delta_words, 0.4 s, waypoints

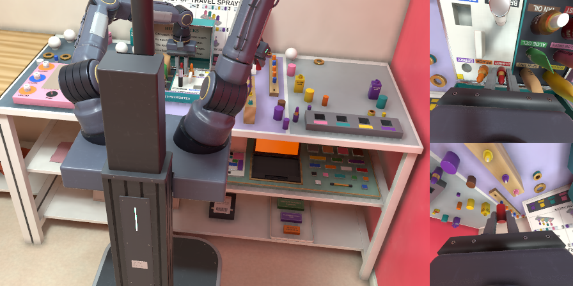R 198 794 1541, 34 81 48, -82 0 57, 20. L -91 903 1660, 1 100 0, -100 1 9, 20. Base. Camera 1749, 3 61 80, 100 -5 0

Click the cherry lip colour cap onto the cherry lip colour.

R right 0 close 20 L up 5 near 1 open 15 B500500500
